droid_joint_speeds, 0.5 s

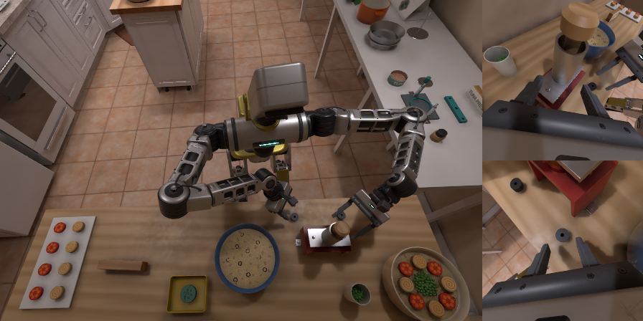R joints 111 21 -104 132 -109 56 67, 323 47 51, 31 43 -85, 80 -60 -1, 50. L joints 115 80 -107 119 -53 48 -39, 422 197 140, 34 -74 -59, -91 -41 -1, 74. Torso joints 319. Base. Camera 559 -128 911, -49 2 -87, 13 99 -5

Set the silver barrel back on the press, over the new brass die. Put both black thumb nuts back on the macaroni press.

[0.00, 0.00, 0.00, 0.00, 0.00, 0.00, 0.00, 0.54, 0.03, 0.41, 0.09, 0.20, -0.42, 0.77, 0.12, 0.32, 0.000, 0.000, 0.000, 0.000]
